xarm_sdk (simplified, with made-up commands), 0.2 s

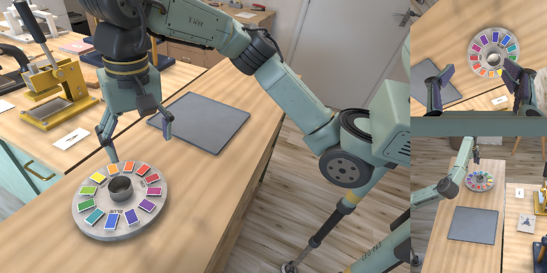R 627 282 172, 0 0 -100, 52 86 0, 96. Base. Camera 382 518 466, 32 -69 -64, -89 -46 5
arm.set_servo_cartesian([626.7, 282.4, 172.0, -179.9, 0.2, 148.9])
arm.set_gripper_position(683)
base.move(0.0, 0.0, 0.0)

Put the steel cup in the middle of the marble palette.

finish()
